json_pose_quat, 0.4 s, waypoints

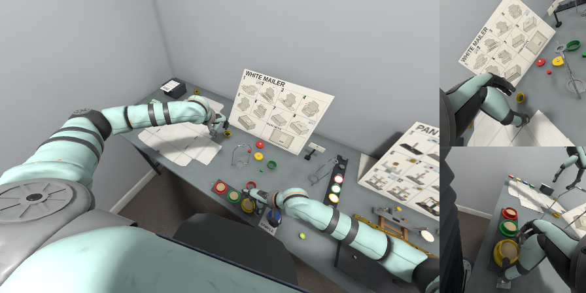R 273 -32 29, -29 23 -93, 62 79 0, 30, tips 13 10 91, 13 69 92, 5 36 62. L 506 156 157, 0 0 -100, -89 45 0, 53, tips 13 -6 104, 17 -72 105, 3 -72 105. Base. Head 17 52. Camera 93 23 656, 55 18 -82, 29 -96 -2
{"right": {"position": [0.273, -0.032, 0.029], "rotation": [0.179, -0.321, -0.928, -0.062], "gripper": 0.030, "thumb": [0.013, 0.010, 0.091], "index": [0.013, 0.069, 0.092], "middle": [0.005, 0.036, 0.062]}, "left": {"position": [0.506, 0.156, 0.157], "rotation": [0.002, -0.523, 0.852, 0.000], "gripper": 0.053, "thumb": [0.013, -0.006, 0.104], "index": [0.017, -0.072, 0.105], "middle": [0.003, -0.072, 0.105]}, "base": [0.000, 0.000, 0.000], "head": [0.299, 0.901]}

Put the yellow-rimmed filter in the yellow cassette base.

{"right": {"position": [0.273, -0.072, 0.070], "rotation": [0.155, -0.323, -0.932, -0.053], "gripper": 0.031, "thumb": [0.012, 0.010, 0.091]}, "left": {"middle": [0.003, -0.073, 0.105]}}
